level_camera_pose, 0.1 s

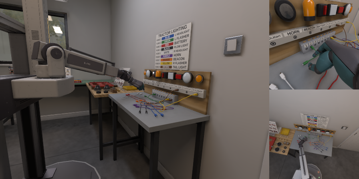R 72 211 1270, 35 77 53, 86 -5 -50, 10, tips 15 27 122, 15 68 123, 7 36 84, -9 31 77, -18 32 69. Base. Camera 1074, 0 17 99, 100 -2 0
R518553568535577553586495450010t500500500i500500500m500500500r500500500l500500500 B500500500

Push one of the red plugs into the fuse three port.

R512553570527576559593494465010i500501500m500501501l500501502
